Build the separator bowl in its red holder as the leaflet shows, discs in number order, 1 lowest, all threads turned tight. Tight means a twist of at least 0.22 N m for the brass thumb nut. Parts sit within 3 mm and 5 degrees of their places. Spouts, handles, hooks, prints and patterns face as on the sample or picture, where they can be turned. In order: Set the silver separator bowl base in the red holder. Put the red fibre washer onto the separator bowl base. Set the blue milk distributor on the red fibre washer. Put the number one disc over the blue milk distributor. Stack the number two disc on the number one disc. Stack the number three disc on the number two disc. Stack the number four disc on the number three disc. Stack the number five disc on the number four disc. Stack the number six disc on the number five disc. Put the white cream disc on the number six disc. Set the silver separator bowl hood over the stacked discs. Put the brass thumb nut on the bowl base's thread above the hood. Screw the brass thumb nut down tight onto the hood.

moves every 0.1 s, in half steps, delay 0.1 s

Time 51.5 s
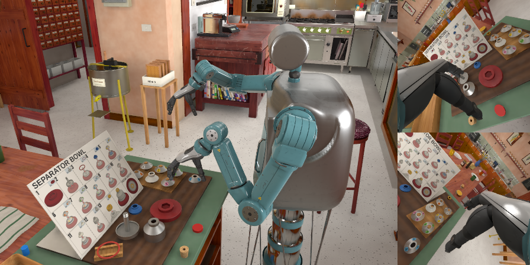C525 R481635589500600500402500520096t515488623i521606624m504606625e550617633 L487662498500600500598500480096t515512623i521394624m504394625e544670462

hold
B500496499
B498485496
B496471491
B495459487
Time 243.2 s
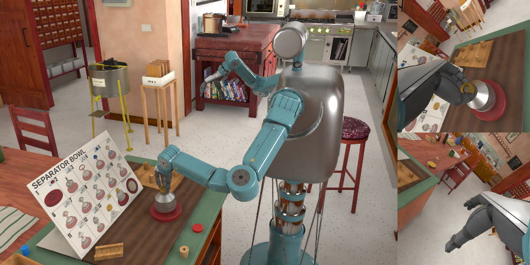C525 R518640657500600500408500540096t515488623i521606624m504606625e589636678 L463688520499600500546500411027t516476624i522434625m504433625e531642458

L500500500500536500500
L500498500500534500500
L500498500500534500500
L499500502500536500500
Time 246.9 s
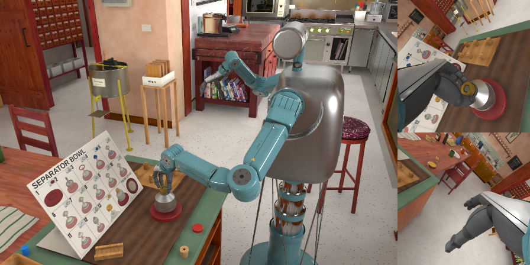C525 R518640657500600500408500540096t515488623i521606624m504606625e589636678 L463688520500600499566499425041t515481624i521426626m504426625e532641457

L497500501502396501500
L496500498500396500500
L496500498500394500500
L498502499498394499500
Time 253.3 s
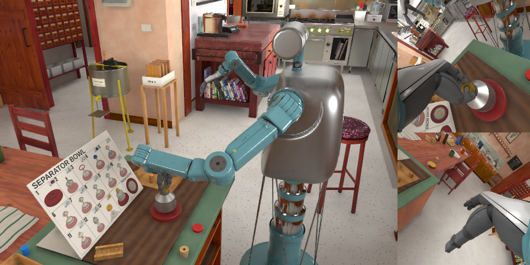C525 R518640657500600500408500540096t515488623i521606624m504606625e589636678 L463688520499600500456500410027t518476624i520434626m504435625e515639475

L500500500500502500500
Lt495468489i500522492m501509497
L500500500500512500500t496466487i500524491m501510496
L500500500501526498500
L500500500501522498500
L500500500500510500500
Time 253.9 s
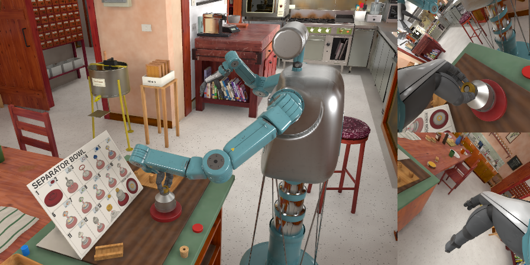C525 R518640657500600500408500540096t515488623i521606624m504606625e589636678 L463688520500600501446501416027t518476624i521434626m504435625e512638478

hold
hold
L500500500498504499500t497471490i499520493m501509497
Lt497487497i500509498m500504499
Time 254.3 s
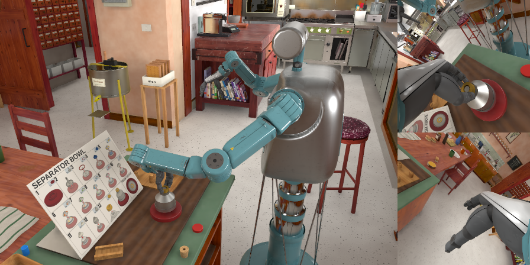C525 R518640657500600500408500540096t515488623i521606624m504606625e589636678 L463688520500600500446500416027t518476624i521434626m504435625e512638478

L500500500500504500500t500501500i500499500m500499500
Li500499500
Lt499502500i500498500m500498500
L500500500500502500500t499502500i500498500m500498500
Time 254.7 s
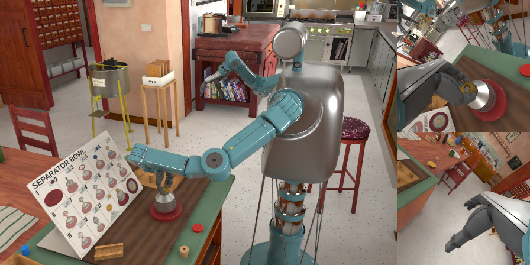C525 R518640657500600500408500540096t515488623i521606624m504606625e589636678 L463688520500600500444500417031t519478625i522432626m504433625e512638479

Lt499504500i500496500m500495500
L500500500500502500500t497509499i500490499m500490499
L500498500t497512500i500486499m500486500
L500492500500502500500t497515500i500484499m500483500
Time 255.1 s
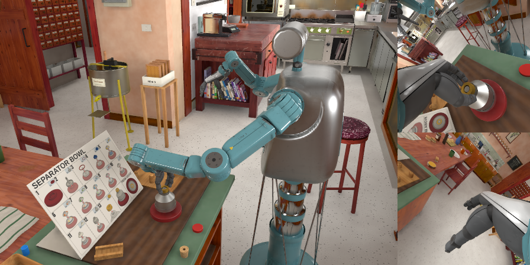C525 R518640657500600500408500540096t515488623i521606624m504606625e589636678 L463688520500600500443500418043t518484624i522425626m504426625e512638479

L500478500t498516500i500483500m500482500
L500464500t499516500i500483500m500482500
L506446501
L512434504
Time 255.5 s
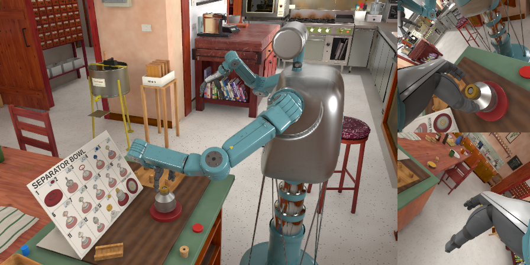C525 R518640657500600500408500540096t515488623i521606624m504606625e589636678 L463682520500600500443500418084t515503625i522404626m504404625e511637478

L521432506t500501500
L530438508e505480471
L528454507e506476470
L521470506e504484479
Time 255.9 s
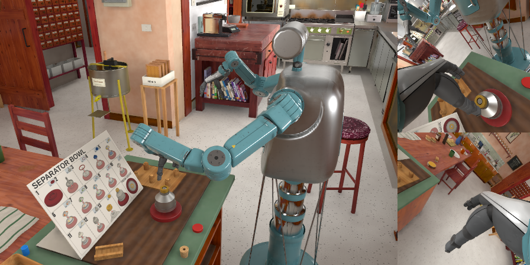C525 R518640657500600500408500540096t515488623i521606624m504606625e589636678 L469667521500600500443500418090t515506625i522400625m504401625e512632472

L512486504
hold
hold
hold
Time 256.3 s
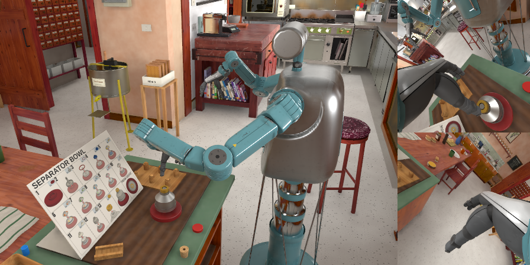C525 R518640657500600500408500540096t515488623i521606624m504606625e589636678 L470666522500600500443500418090t515506625i522400625m504401625e513631471

hold
hold
hold
hold
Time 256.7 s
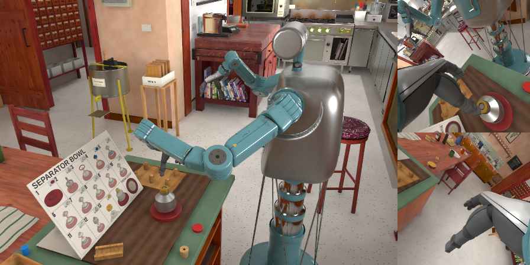C525 R518640657500600500408500540096t515488623i521606624m504606625e589636678 L470666522500600500443500418090t515506625i522400625m504401625e513631471

hold
hold
hold
hold
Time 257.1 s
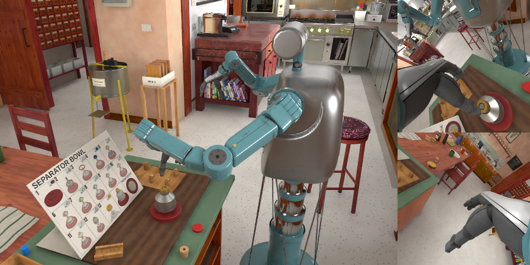C525 R518640657500600500408500540096t515488623i521606624m504606625e589636678 L470666522500600500443500418090t515506625i522400625m504401625e513631471

done
